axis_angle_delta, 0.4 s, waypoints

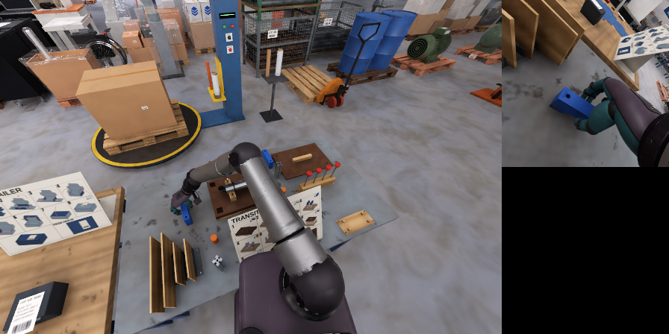R 437 470 862, 0 0 -100, -38 92 0, 40, tips 15 18 124, 24 73 125, 6 73 125, -10 40 66, -21 38 59. Base. Camera 19 152 1700, 63 -4 -77, -6 -100 0

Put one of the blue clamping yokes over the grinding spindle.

position: 0.0 0.0 -0.8; rotation: 0.70 -0.65 -0.29 0.1; gripper: 2.7; thumb: 0.0 0.6 0.0; index: 0.0 -0.7 0.0; middle: 0.0 -0.8 0.0; ring: 0.0 0.0 0.0; little: 0.0 0.0 0.0
